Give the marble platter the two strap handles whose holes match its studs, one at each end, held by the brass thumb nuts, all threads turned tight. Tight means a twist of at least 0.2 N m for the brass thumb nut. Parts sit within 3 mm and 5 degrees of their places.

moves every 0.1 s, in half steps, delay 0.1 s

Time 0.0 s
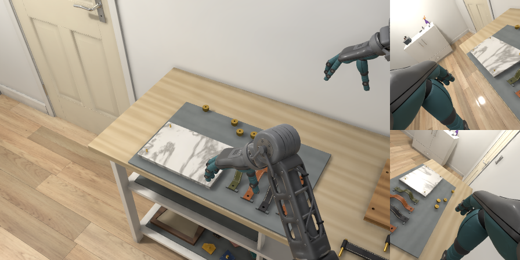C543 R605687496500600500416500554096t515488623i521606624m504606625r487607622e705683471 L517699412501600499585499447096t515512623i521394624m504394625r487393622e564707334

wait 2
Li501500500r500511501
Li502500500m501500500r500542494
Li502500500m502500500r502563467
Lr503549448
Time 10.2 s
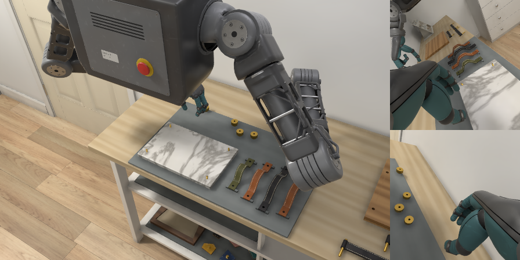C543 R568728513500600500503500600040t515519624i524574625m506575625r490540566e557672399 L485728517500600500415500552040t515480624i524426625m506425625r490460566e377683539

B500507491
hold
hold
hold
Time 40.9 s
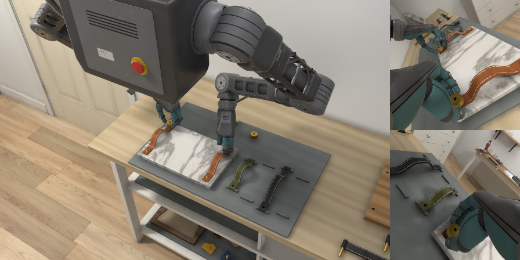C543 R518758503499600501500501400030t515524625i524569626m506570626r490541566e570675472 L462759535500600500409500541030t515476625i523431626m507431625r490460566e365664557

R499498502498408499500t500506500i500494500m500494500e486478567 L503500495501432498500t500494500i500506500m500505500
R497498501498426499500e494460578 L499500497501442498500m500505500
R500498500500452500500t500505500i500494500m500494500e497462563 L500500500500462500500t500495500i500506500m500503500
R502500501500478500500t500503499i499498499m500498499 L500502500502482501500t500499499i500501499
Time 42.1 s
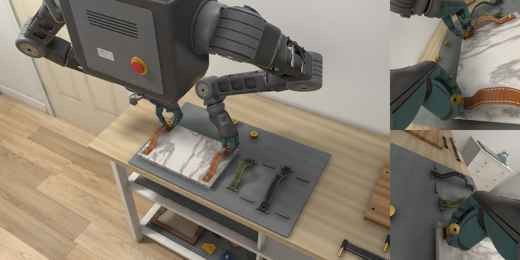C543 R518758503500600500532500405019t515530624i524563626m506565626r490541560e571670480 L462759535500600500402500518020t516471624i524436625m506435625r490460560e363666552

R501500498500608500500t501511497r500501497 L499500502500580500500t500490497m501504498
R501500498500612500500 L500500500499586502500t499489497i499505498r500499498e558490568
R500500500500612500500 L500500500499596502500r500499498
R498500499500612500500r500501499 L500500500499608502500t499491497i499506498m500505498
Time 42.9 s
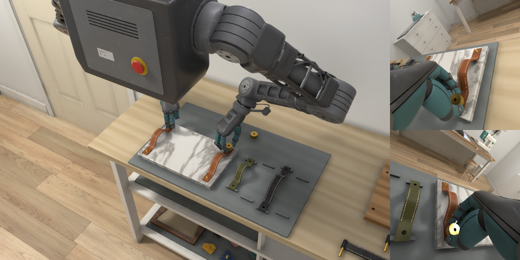C543 R519758503500600500404500470019t515530624i524563626m506564626r490542556e582669444 L462759535500600500502500600019t516470624i523437625m506435625r490457556e393668573

R500500500500610500500 L503498499501616503500
R500500500503600499500 L503500499501602503500
R500500500503590499500 L503500499502594501500e581500508
R498500499502584501500 L501500498502590501500e579490511
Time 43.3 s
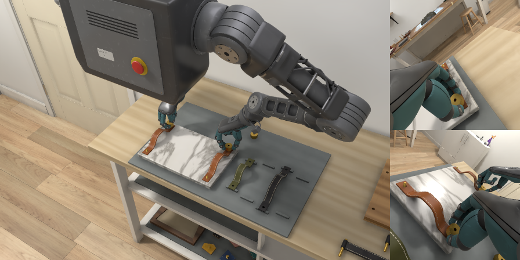C543 R519759503501600500410501545019t515530624i524563626m506564626r490542556e581665427 L462759535500600499573500569019t516471624i523437625m506436625r490457556e411669576

R497500501500582500500 L501500498502590501500
R497500501500580500500 L501498498502588501500
R497500501500580500500 L501498498502584501500
R497498501500578500500e392536418 L502500496502582501500
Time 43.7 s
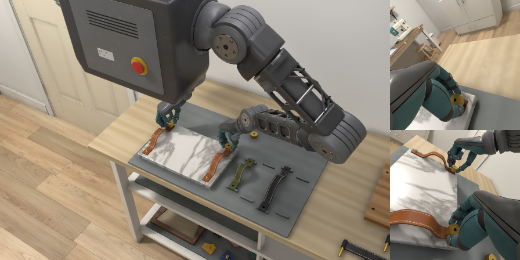C543 R519759503500600500449500586019t514530624i524563626m506564626r490542556e568670410 L462759535500600500599500512019t516471624i523437625m506436625r490457556e425667577

R497498501501574498500t501507499i500497499m500496499 L501500498500580500500t499493498i500503499m500502499e551486501
R499500502501564498500t501501500i500499500m500499500 L501498498500574500500t500499500i500501500m500501500
R500500500501542498500t500498500i500502500m500502500 L499498497500548500500t500502500i500498500m500498500
R500500500500500500500t500497500i499504500m500504500 L501500498500498500500t500504500i500496500m500496500
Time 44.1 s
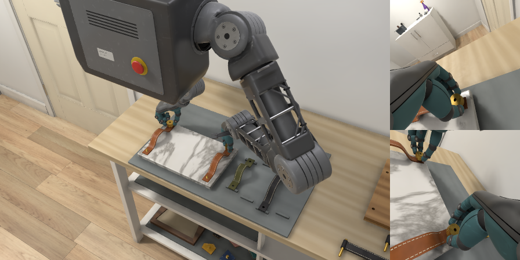C543 R519759502500600500495500600021t514528625i524564626m506565626r490542556e546675398 L462759535500600500591500459021t516472624i524436625m506435625r490457556e433665577

R499500502500464500500t501495499i499507499m500505499r500499501 L503500499500454500500
R504500502498438499500t501497500i500505500r500499505 L504500502500428500500m500498500
R500500500498428499500i500502500m500501500r500499505 L499500502500420500500i500499500r500501502
R503500499500424500500r500499506 L497500501500418500500r500501503
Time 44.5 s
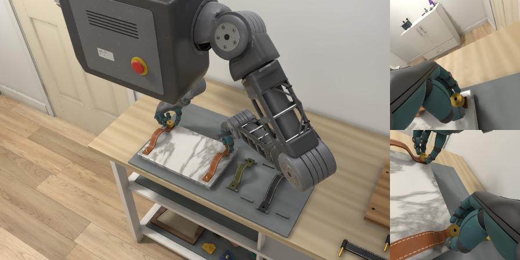C543 R518759503500600500468500595031t515524624i523570626m506570625r490541559e565671408 L463759535500600500600500491028t516475624i524432625m506432625r490457556e426667577

R501502498499424502500m500499500r500499505e593464586 L499500502501420498500t499500500i500499500r500501505
R503502499499426502500 L499500502499420497500i500499500m500499500r500501505
R500500500499424502500r500500502 L499500502498418499500t499501500r500501505
R502500501500418500500 L497500501498414499500r500501504
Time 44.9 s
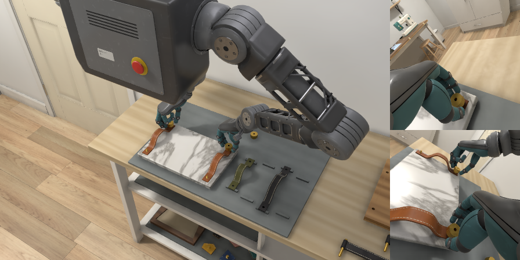C543 R519759503500600500425500566030t515524625i523570626m506570625r490540565e581665425 L462759535500600500588500547029t515475624i524431625m506431625r490459562e415669577

R502500501500412500500 L500500500498410499500r500501503
R497500501499402502500 L498500499498402499500r500500502e420492495
R497500501497390501500 L498500499501390498500
R498498504499380502500 L497500501501380498500
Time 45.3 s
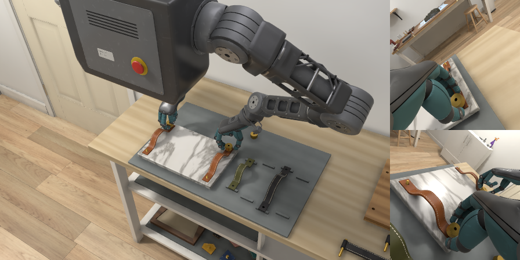C543 R519759503501600501400501507030t515524625i523570626m506570625r490540566e585665443 L462759535500600500539500592030t515476624i524431625m506431625r490460566e398668575

R496498503499378502500 L496500500499376497500
R497498501497380501500 L496500498499380497500
R499500502498384499500 L499500497499386497500
R499500502498388499500 L501500498499394497500
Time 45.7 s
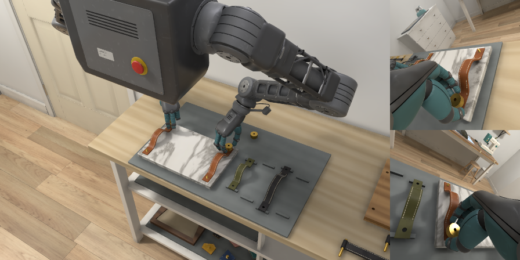C543 R518758503499600501428500430030t515524625i523570626m506570625r490540566e580669463 L462759535499600501456499590030t515476624i524431625m506431625r490460566e377664569

R499500502498390499500 L500500496499404497500
R499498502498390499500 L500500496499414497500
R500498500499392497500 L503498495499422497500
R498500499501394498500e469490569 L503498495501426498500
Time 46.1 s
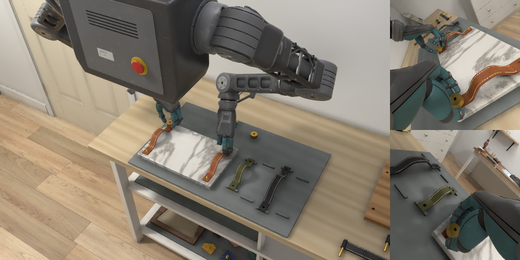C543 R518758503499600500498500400030t515524625i523570626m506570625r490540566e573669479 L462759535499600499409499542030t515476624i524431625m506431625r490460566e366664558

R498500499500406500500t500506500i500494500m500495500 L503500495501432498500t500496500i500504500m500504500
R499500502498424499500 L502500496501442498500
R499498502498448499500t500506500i500494500m500495500 L500500500503460499500i500505500m500504500
Rt500501500i500499500m500499500 L500500500502480501500t500497500i500505500m500504500
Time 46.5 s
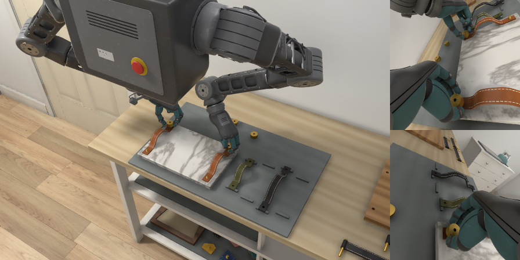C543 R518758504500600500557500418022t515528625i523565626m506566626r490540566e568667489 L463758534500600499400500499023t515473624i524435625m506434625r490460566e359669541

R500500500500494500500t500505499i500496499m500498499 Li500502500m500500501
Rt500510497i499495498m500496498r500500497 Lt500500501i500499500
Rt501513496i499494498m500495498 Lt500497499i499502499m500502499
R500500500500514500500r500500497 L500502500501510498500t501493498i499505499m500505498r500500498
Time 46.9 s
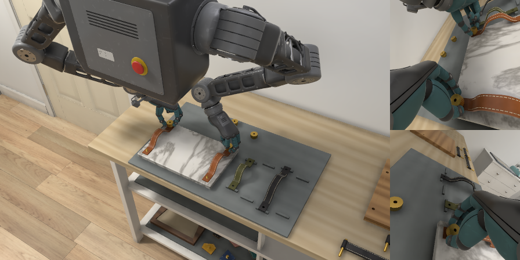C543 R518758504500600500562500421020t515529625i524564625m506565625r490540564e568667489 L463758535499600500400499494022t515472625i524436626m506433626r490460566e358669539

R498500499500536500500i499494499m500494498r500500497 L500502500500528500500t501490497i499507498m500507497r500500497
R500500500500562500500 L499500502500548500500r500500497e523478574
R501500498500584500500i499493498r500500497 L499500502500562500500t500490497r500500497
R499500497500600500500 L497500501500572500500r500500497e542474589
